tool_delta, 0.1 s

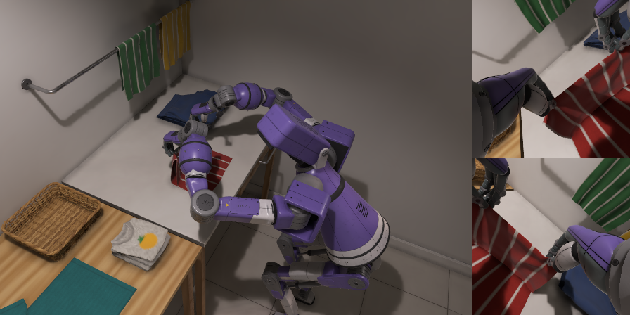R -112 1057 1301, -9 100 4, -96 -10 26, 0, tips 15 47 121, 20 57 126, 4 54 124, -13 49 122. L -192 1056 1132, -9 100 4, 82 10 -57, 0, tips 17 -47 120, 16 -59 125, 4 -54 123, -12 -52 122. Base. Camera 2032, 4 69 72, 100 -5 0

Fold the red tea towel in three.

R503481498499499499500t504525486i500477490m501491496r500500500 L503519499501500501500t503478487i503521491m501505497r500499500
